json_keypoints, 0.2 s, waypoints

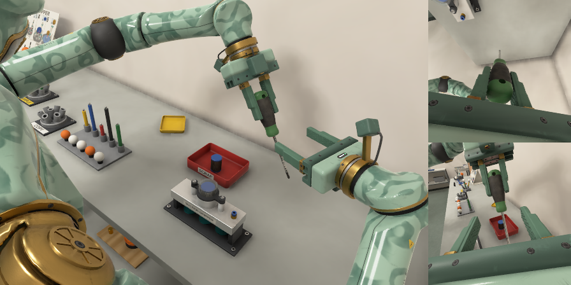R 540 -205 284, 21 97 -12, 97 -19 16, 71. L 558 -104 300, 2 -59 -80, 97 -19 16, 32. Base. Camera 80 -455 614, 57 60 -57, 75 -66 5
{"right": {"points": [514.3, -321.2, 298.8, 495.8, -196.1, 277.3, 583.6, -213.5, 291.4]}, "left": {"points": [556.2, -33.2, 396.6, 583.0, -109.5, 304.2, 533.1, -99.5, 295.9]}, "base": [0.0, 0.0, 0.000]}

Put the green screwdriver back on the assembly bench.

{"right": {"points": [521.3, -297.2, 292.3, 513.0, -174.1, 272.3, 580.6, -187.6, 283.2]}, "left": {"points": [556.1, -32.5, 396.5, 578.0, -107.9, 303.4, 537.8, -99.8, 296.7]}}
